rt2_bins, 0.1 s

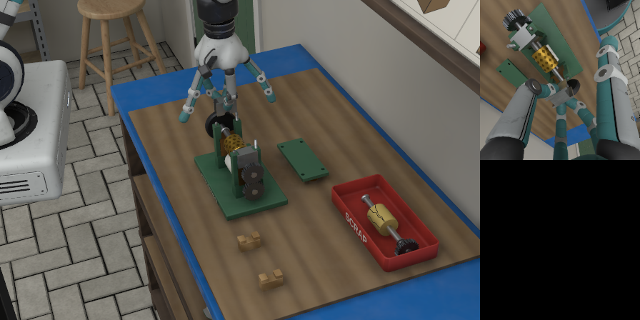R 450 271 180, -1 0 -100, -23 97 0, 17, tips 0 -17 146, 95 -31 143, 7 15 145, -7 15 145, -89 -29 145. Base. Camera 362 -1067 986, 7 81 -58, 99 -12 -6

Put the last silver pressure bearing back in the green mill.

0 128 127 124 127 127 128 215 128 128 128 128 128 128 128 128 128 128 128 128 128 128 128 128 128 128
